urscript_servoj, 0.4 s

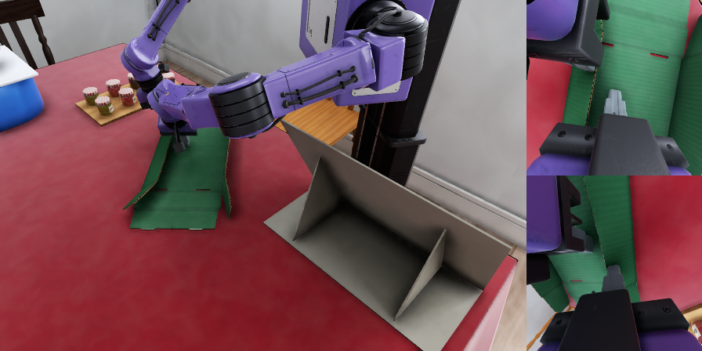R joints 99 21 52 78 -38 -77 -15, 511 -120 42, -22 4 -97, 96 -17 -22, 0. L joints 81 18 71 84 -63 -54 -29, 473 -59 20, -8 -45 -89, -98 17 0, 0. Torso joints 740. Base. Camera 409 842 649, -13 -74 -66, -98 18 0
servoj([1.7266, 0.3659, 0.9011, 1.3628, -0.6671, -1.3472, -0.2587]) # right
rq_move(255) # right
servoj([1.4154, 0.3145, 1.2414, 1.4574, -1.0923, -0.9380, -0.4977]) # left
rq_move(255) # left
set_torso([0.740])
set_base([0.000, 0.000, 0.0000])

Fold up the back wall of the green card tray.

servoj([1.7083, 0.3611, 0.8969, 1.3603, -0.6602, -1.3490, -0.2648]) # right
servoj([1.4051, 0.3055, 1.2383, 1.4397, -1.1004, -0.9316, -0.5054]) # left
set_torso([0.738])
set_base([0.000, 0.000, -0.0003])
